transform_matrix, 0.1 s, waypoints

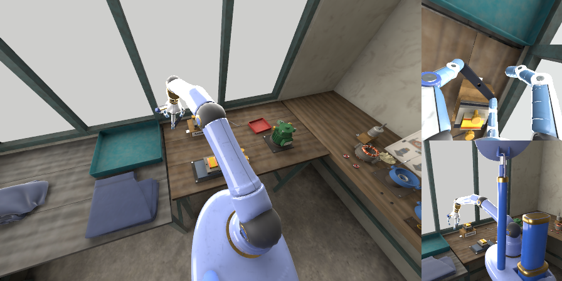R 671 302 153, 13 23 -96, 99 1 14, 89, tips 0 -63 146, 32 18 145, -49 31 147. Base. Camera 14 143 755, 61 -7 -79, -11 -99 0
matrix: -0.044 0.991 0.129 0.671 0.972 0.013 0.233 0.302 0.229 0.136 -0.964 0.153; gripper: 0.089; thumb: 0.000 -0.063 0.146; index: 0.032 0.018 0.145; middle: -0.049 0.031 0.147
base: 0.000 0.000 0.000

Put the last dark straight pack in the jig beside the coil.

matrix: -0.044 0.991 0.129 0.672 0.973 0.013 0.232 0.302 0.228 0.135 -0.964 0.152; gripper: 0.075; thumb: 0.001 -0.050 0.146; index: 0.031 0.018 0.145; middle: -0.039 0.014 0.146
base: -0.037 0.004 0.000
